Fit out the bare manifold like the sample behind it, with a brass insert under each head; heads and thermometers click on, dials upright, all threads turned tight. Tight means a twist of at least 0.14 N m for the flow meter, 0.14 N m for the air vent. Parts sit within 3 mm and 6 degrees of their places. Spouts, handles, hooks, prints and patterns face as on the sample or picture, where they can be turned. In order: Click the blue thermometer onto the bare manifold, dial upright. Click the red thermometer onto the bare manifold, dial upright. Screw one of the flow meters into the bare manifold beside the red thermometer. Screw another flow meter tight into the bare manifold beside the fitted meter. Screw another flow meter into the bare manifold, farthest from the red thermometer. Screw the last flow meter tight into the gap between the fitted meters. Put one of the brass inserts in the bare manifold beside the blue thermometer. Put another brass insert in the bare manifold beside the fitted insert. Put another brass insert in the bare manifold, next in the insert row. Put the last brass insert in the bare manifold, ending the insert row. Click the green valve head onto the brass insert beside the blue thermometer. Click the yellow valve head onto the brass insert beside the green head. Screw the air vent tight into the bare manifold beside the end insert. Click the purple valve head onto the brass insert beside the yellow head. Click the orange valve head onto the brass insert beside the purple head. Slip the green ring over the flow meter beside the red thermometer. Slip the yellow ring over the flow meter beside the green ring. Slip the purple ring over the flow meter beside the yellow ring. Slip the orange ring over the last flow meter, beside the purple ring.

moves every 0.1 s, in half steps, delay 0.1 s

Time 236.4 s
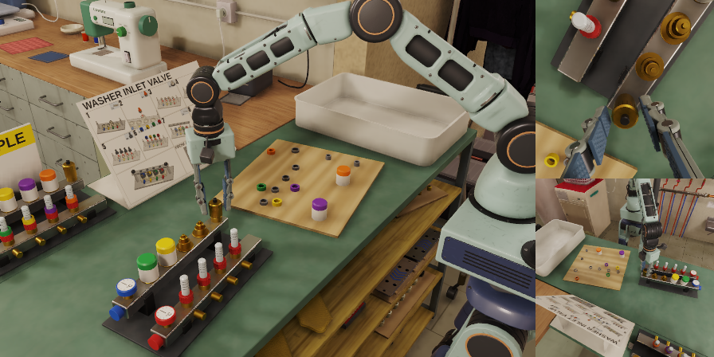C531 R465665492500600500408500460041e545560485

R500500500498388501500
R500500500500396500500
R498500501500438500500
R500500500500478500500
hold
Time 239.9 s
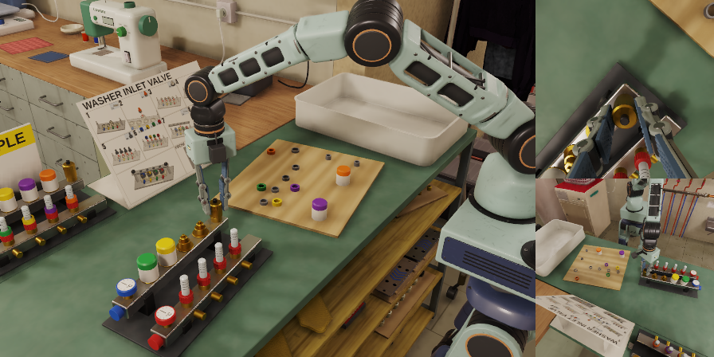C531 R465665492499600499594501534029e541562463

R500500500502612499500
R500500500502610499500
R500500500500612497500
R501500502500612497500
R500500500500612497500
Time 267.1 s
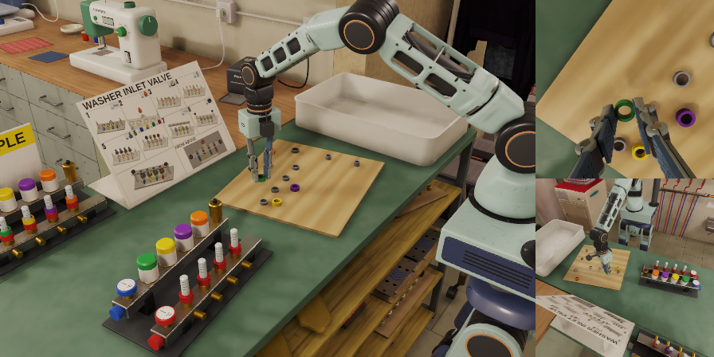C531 R490674548500600500588500547024e546563493

R499426496
R495430485
R489442462
R479460433e504474452
R473476410e499478440
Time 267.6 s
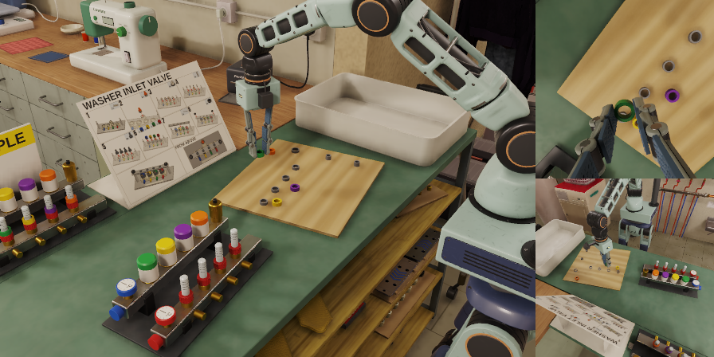C531 R489657544500600500588500547024e550556489

R469486400
R469492397
R468494396
R468496396500500500500
R468494396
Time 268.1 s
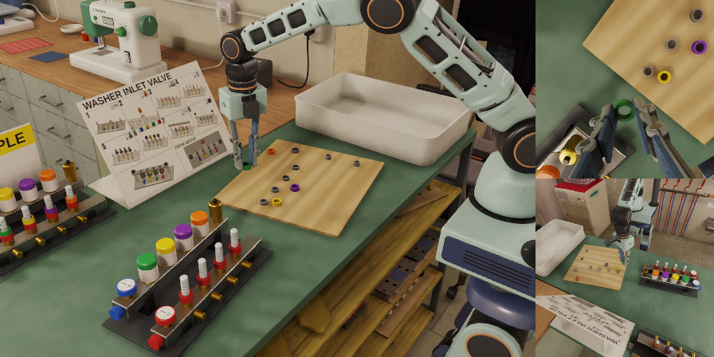C531 R481653517500600500588500547024e550551474

R469494397
R468494396
R468496396
R468496396
R469496397
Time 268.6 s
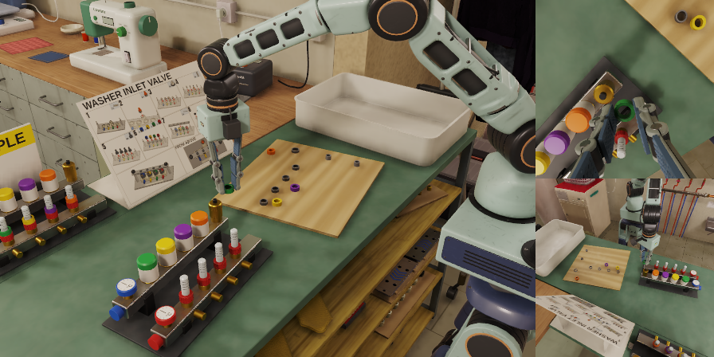C531 R472651488500600500588500547024e549551461

R468494396
R467494394
R468496396e488526452
R469496397
R469498397
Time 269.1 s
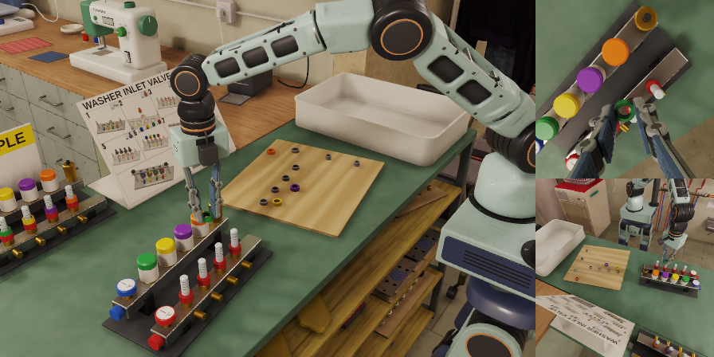C531 R463650457500600500588500547024e546557446

R469504403
R471512409
R478520429
R488526458
R493522480
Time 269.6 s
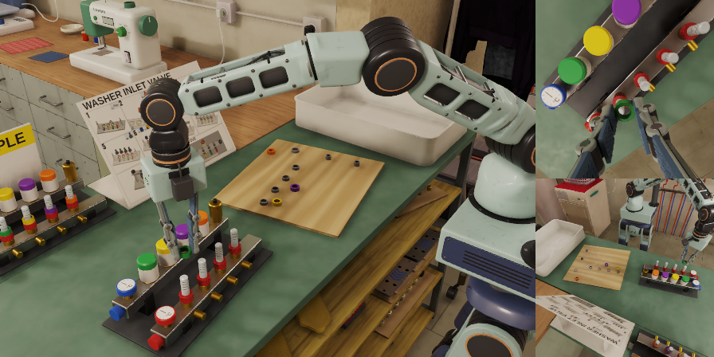C531 R456652435500600500588499548024e542566439

hold
hold
hold
hold
R502514496
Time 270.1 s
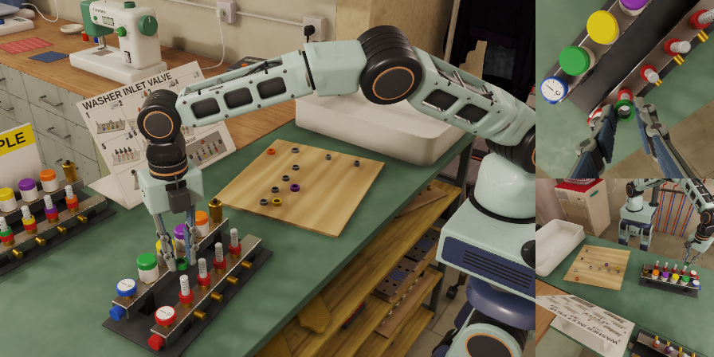C531 R455655432500600500588500548024e541568438

R503526492
R503530492
R502526496
R500524500
R500524500
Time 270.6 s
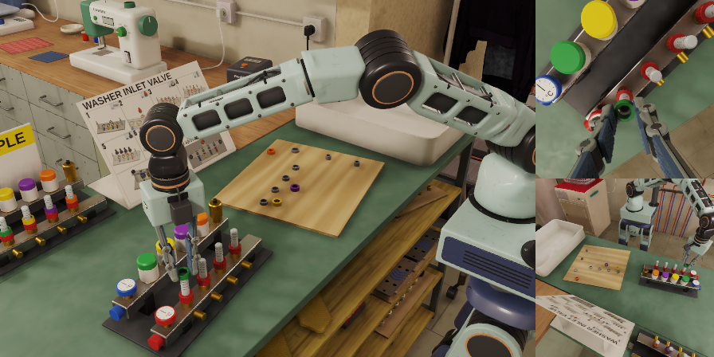C531 R456660431500600500588500547024e541569437

R500524500
R500522500
R500522500
R500522500
R500522500
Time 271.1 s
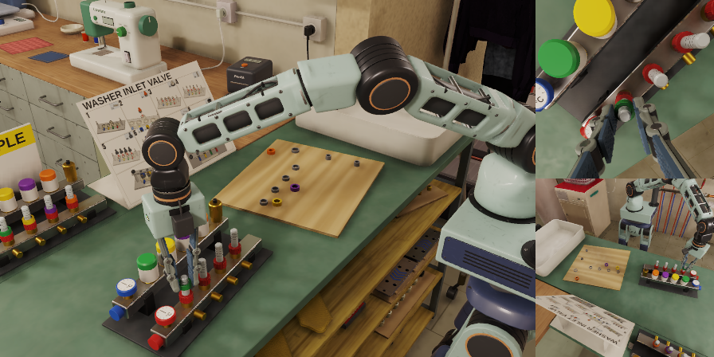C531 R456667431500600500588500548024e540572437

R498520501
R498512501
hold
hold
R500500500502500499518
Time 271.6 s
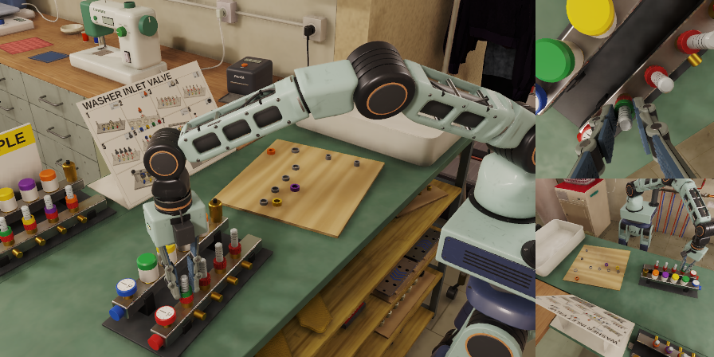C531 R456671431500600500588500548024e539573437

hold
hold
hold
hold
hold
R500490500
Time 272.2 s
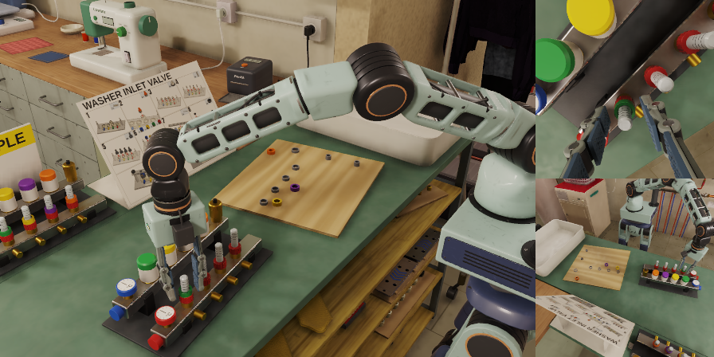C531 R456671431500600500588500548042e539574436

R500472500
R500450500
R501434502
R509434516500498500500
R521450546500494500500
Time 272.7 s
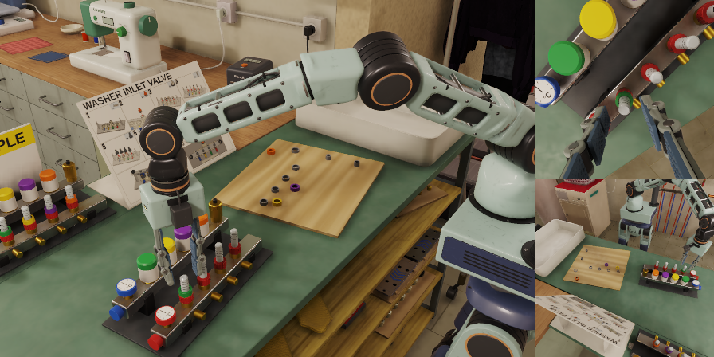C531 R456657432500600500588500548043e542567438

R534472573500490500500
R541486591500488500500e529446531
R545496598500486500500e526452533
R546502600500486500500
R546506603500484497500
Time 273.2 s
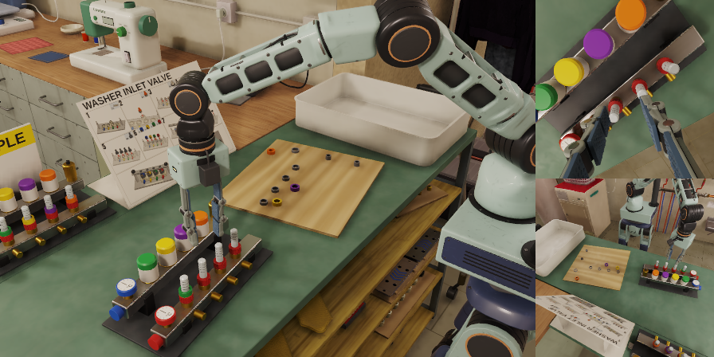C531 R467654456499600500582501558043e549553447

R546506603500484497500
R546506600500486500500
R546506600500486500500
R546506600502486499500
R545506601502486499500
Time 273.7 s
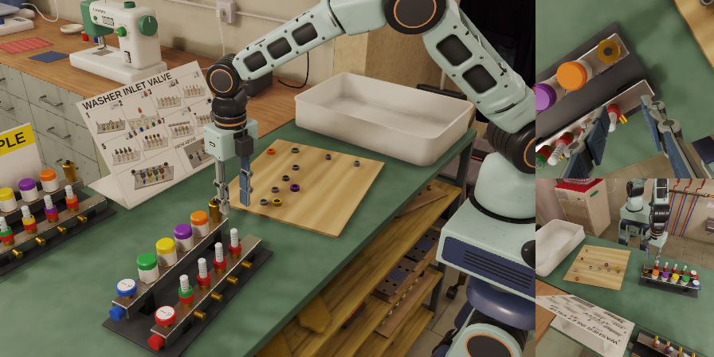C531 R478655481500600500573501568043e554547458

R546506603502484499500
R546506603500484500500e510492542
R548508601500486500500
R545510598500486500500
R545520598502486499500
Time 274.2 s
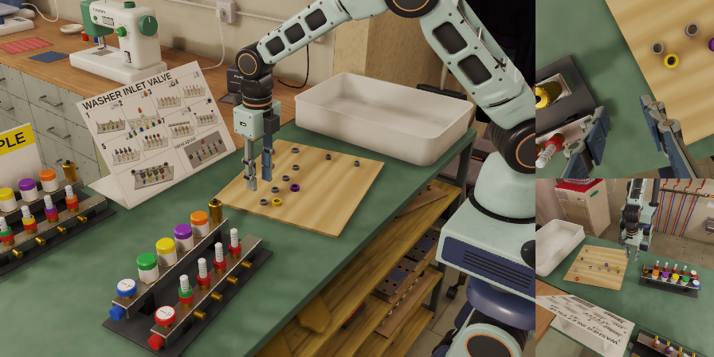C531 R491657509500600500563501578043e557543470

R543534595502486499500
R534552576500486500500
R523570551500484500500
R511570525502486499500
R504556507503490500500
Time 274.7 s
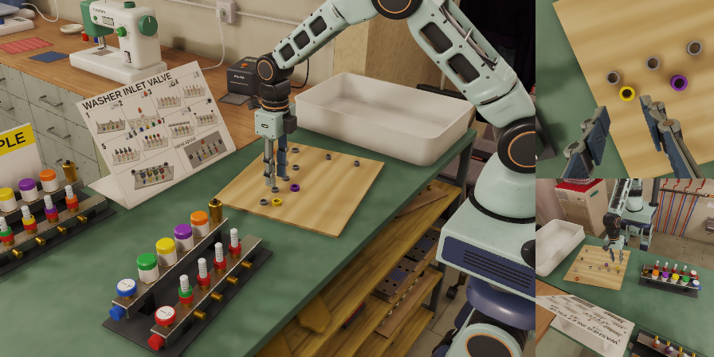C531 R500670529500600499551500586043e555548484

R500534500501494502500
hold
hold
hold
R500500500
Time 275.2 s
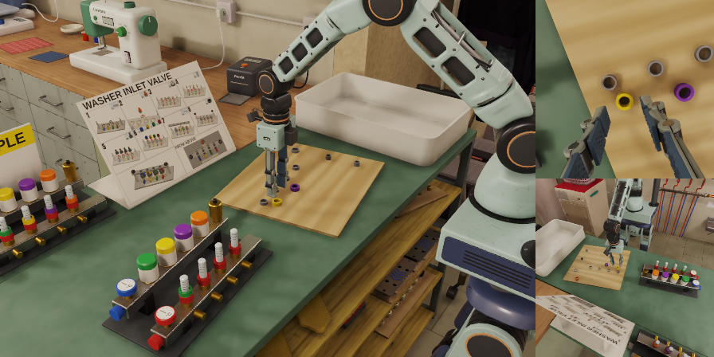C531 R500677530500600500548500588043e553551486

R500506500
R500516500
R500528500
R500534500
R500532500
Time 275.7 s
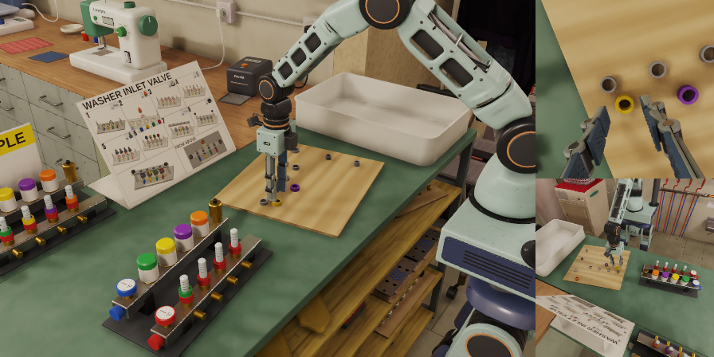C531 R500682529500600500548500588043e551554487

R500526500
R500518500
hold
hold
hold
R500500500500498500460
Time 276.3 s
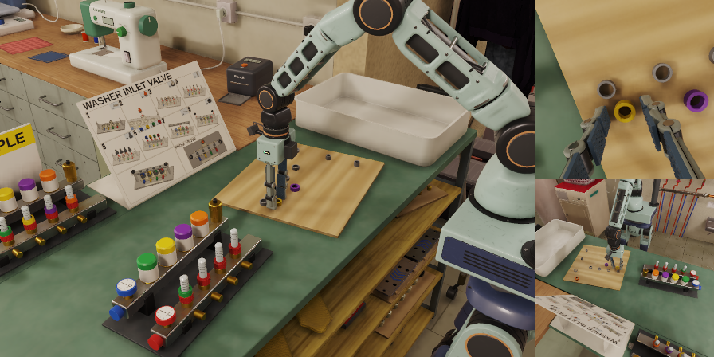C531 R500686530500600500548500588043e549556488

R500500500500498500460
R500500500500500500460
hold
hold
hold
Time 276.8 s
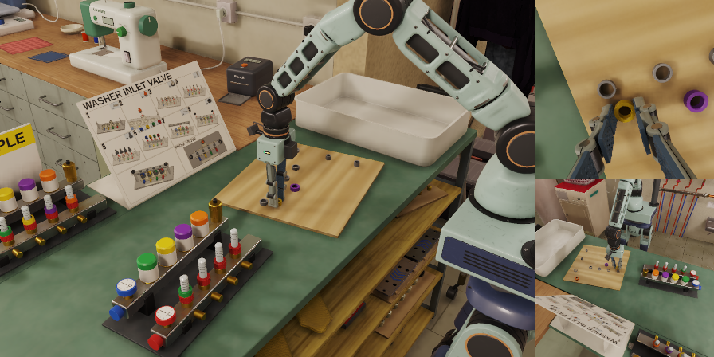C531 R500686529500600500548500588025e549556488

R500490500
R500474500
R500454500
R500438500
R496430493
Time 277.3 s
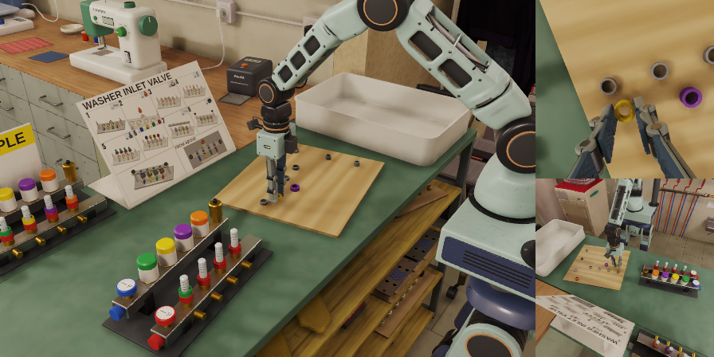C531 R500681529500600500548500588024e551553487

R491434481
R482444460e513478463
R471456435
R461466415
R457474407
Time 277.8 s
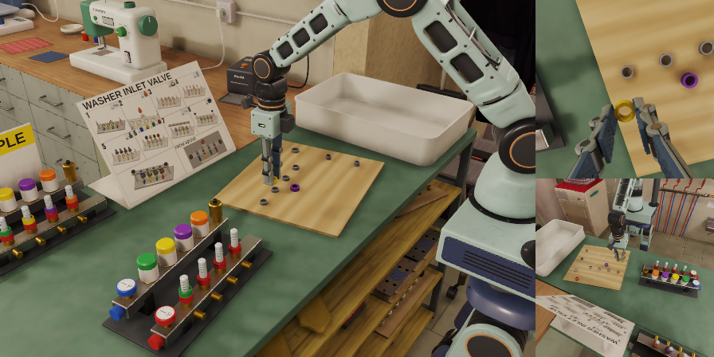C531 R496664521499600500548500588024e556546479

R459480406
R457482405
R456482406
R459484406
R457484407
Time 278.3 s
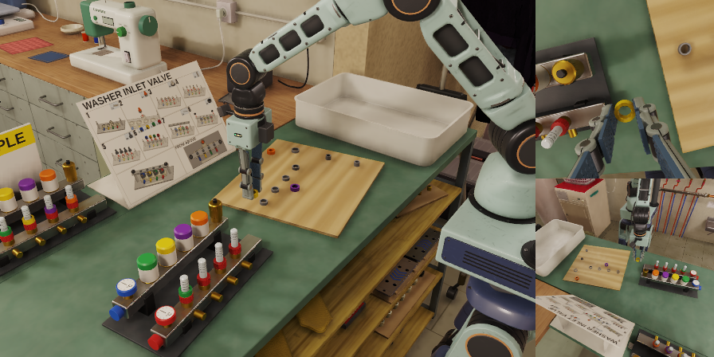C531 R485658495500600500548500588024e556545467

R456482406
R456482403500500500500
R456482403
R456484403e482522455
R457486407
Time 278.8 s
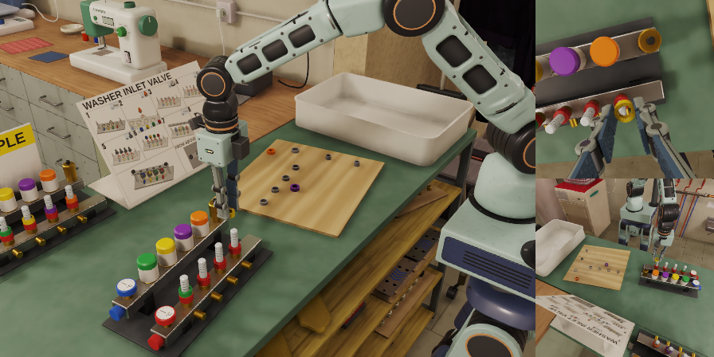C531 R473653469500600501548499588024e552548456

R459492409
R462500416
R469510434
R482520460
R491520484
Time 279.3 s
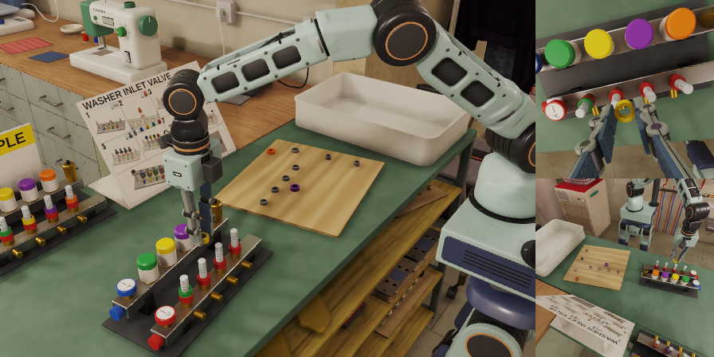C531 R463652446500600501548499588024e546557446

R496510495
R499500498
hold
hold
R504514499
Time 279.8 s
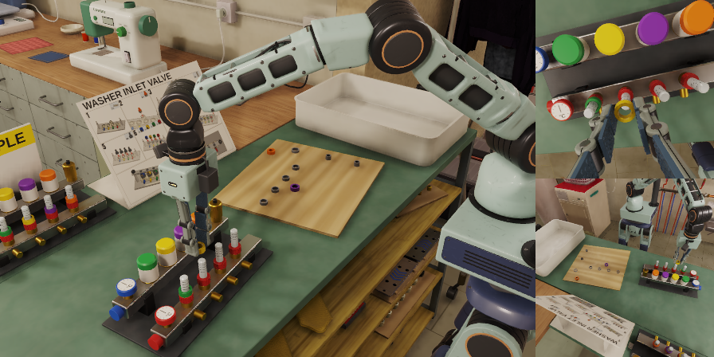C531 R461654443500600500548500588024e545558445

R509526498
R507530496
R502526499
R500524500
R500524500
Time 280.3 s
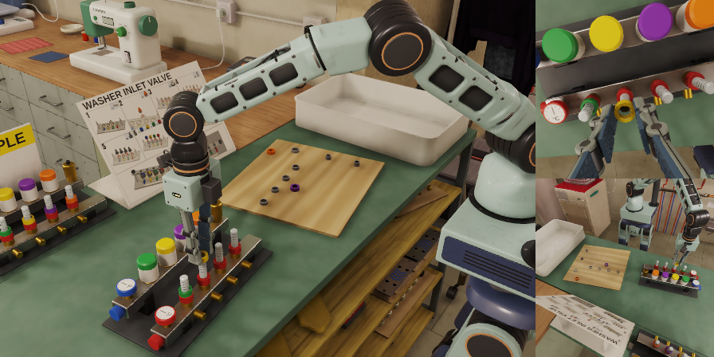C531 R463661443500600500548500588024e544560445

R500522500
R500522500
R500522500
R500524500
R500522500
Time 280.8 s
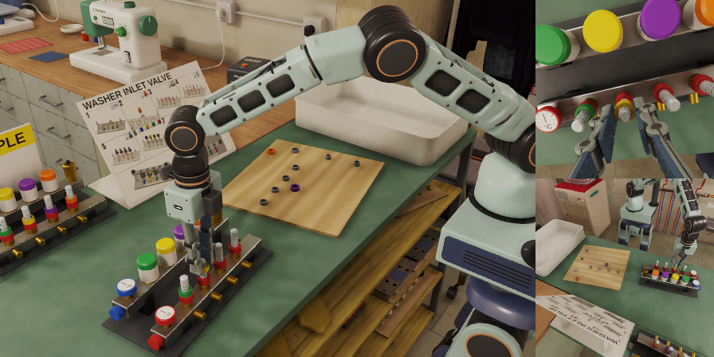C531 R463666443500600500548500588024e543562445

R500520500
hold
R500504500
R500500500
hold
R500500500500500500518
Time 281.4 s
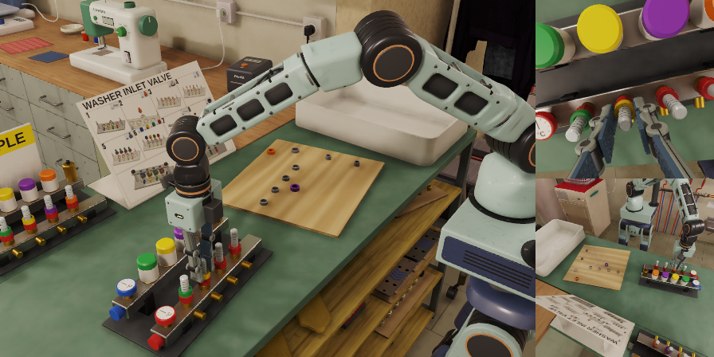C531 R463671443500600500548500588024e542563444

hold
hold
hold
R500496500
R500482500
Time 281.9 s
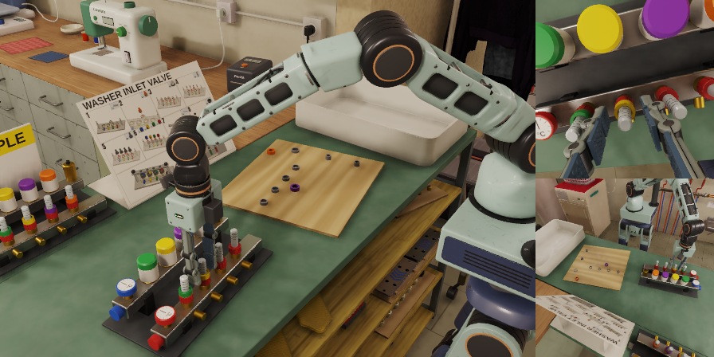C531 R463671443500600500548500588043e542563444

R500464500
R500444500
R501434504
R512442526
R524460553
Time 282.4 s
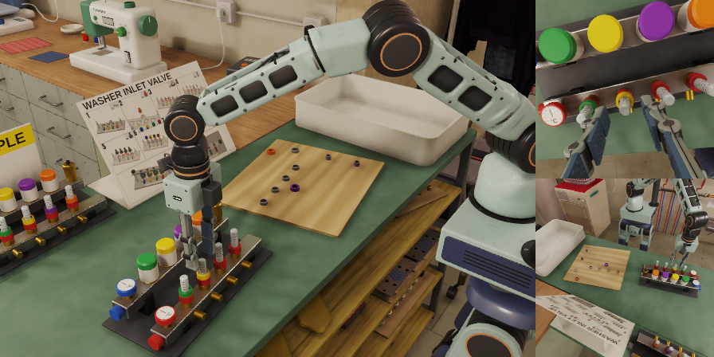C531 R463659443500600500548500588043e545559445

R537478576
R543492590e526464530
R547502594
R548506596
R547508597
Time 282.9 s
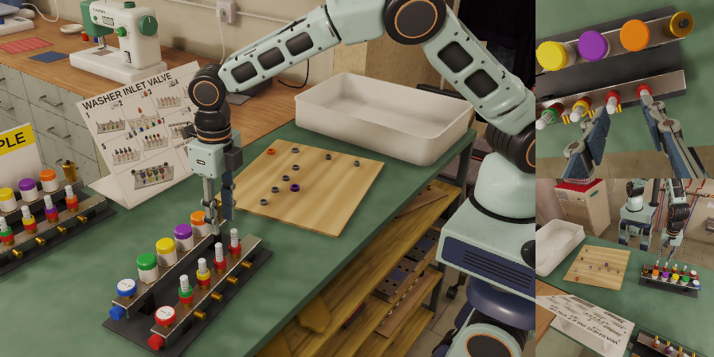C531 R474654466500600500548500588043e554547455

R547508597
R547508597
R545508596
R545508596
R545508596
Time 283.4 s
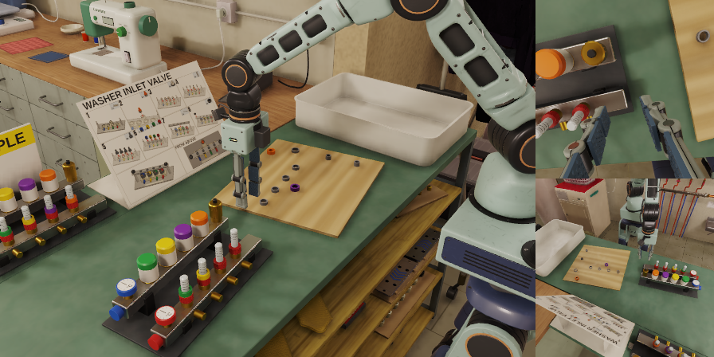C531 R485656490500600500548500588043e557543465

R547508594
R548508596e507498536
R547506597e506502537
R545508596e504504541
R545510596
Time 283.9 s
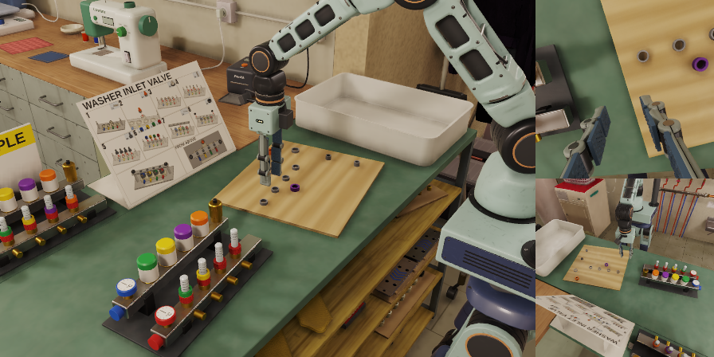C531 R498658516500600500547500588043e560542476

R545514596
R544524591
R542536585
R531552566
R521564543500500500500
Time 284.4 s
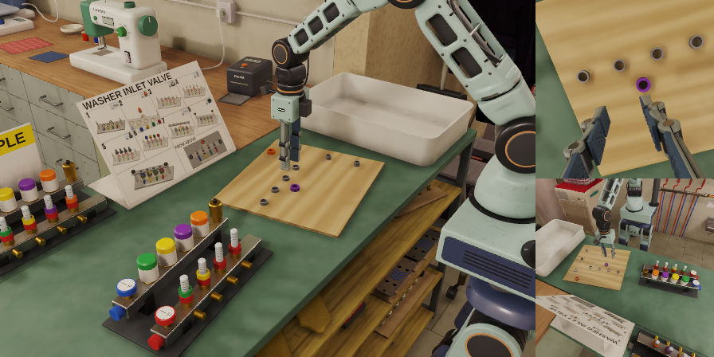C531 R511665544500600500548500588043e560547492

R509558519
R502542506
R500520500
hold
hold
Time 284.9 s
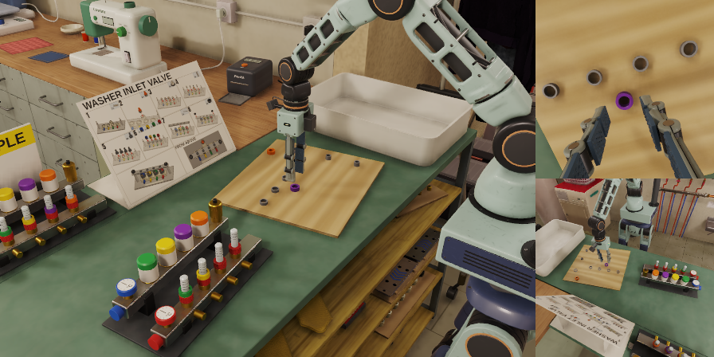C531 R513677548500600500548500588043e557551496

hold
R500512500
R500524500
R500532500
R499534498
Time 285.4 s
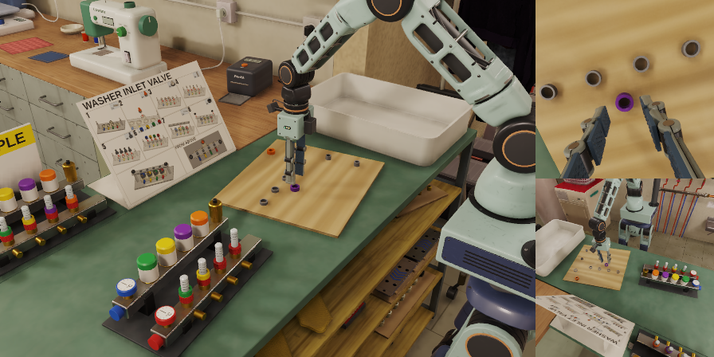C531 R513679548500600500548500588043e556552497

R499530498
R500522500
R501512502
hold
R500500500
